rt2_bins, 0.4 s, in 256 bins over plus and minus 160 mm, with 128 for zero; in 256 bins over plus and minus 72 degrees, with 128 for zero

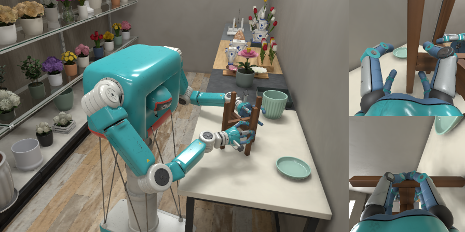R 485 130 123, 71 70 -1, -50 50 -71, 25, tips 0 -7 121, 7 0 123, 0 32 122, -31 0 122. L 483 265 122, 73 -69 -1, -48 -51 72, 81, tips 0 50 123, 44 0 123, 0 -44 123, -50 0 123. Base. Camera 602 -942 763, -36 80 -48, 91 41 1

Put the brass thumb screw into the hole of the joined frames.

0 128 128 128 128 128 128 235 128 128 128 128 128 128 128 128 129 128 129 129 116 139 128 128 128 128 100 128 126 128 128 128 128 128 128 128 130 128 128 128 128 128
